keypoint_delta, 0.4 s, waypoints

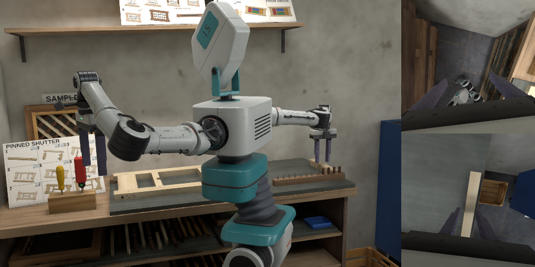R 613 546 2005, -1 100 0, 97 1 22, 48. L -337 314 1173, 0 100 0, -57 0 82, 128. Base. Camera 620, -1 19 98, 100 4 0

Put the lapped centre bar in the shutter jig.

R503502501501500502502500501 L500500500 B500500500
